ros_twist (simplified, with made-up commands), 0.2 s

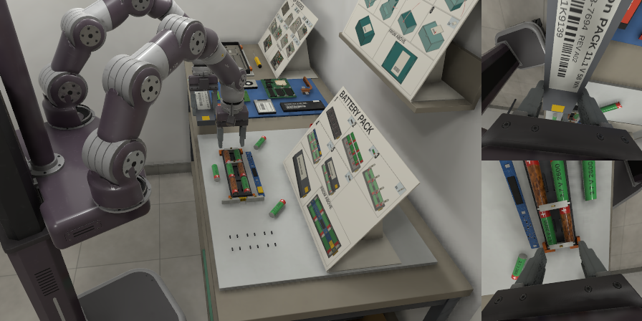R 471 -31 57, -1 -1 -100, -90 43 0, 59. L 472 133 87, -15 -31 -94, 90 -43 0, 59. Base. Camera -123 -879 781, 48 63 -61, 82 -58 4

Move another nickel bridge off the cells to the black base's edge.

right_twist: {linear: {x: 0.002, y: 0.006, z: -0.052}, angular: {x: 0.01, y: -0.01, z: 0.00}}
right_gripper: {position: 0.059}
left_twist: {linear: {x: 0.000, y: 0.000, z: 0.000}, angular: {x: 0.00, y: 0.00, z: 0.00}}
left_gripper: {position: 0.049}
cmd_vel: {linear: {x: 0.000, y: 0.000}, angular: {z: 0.00}}
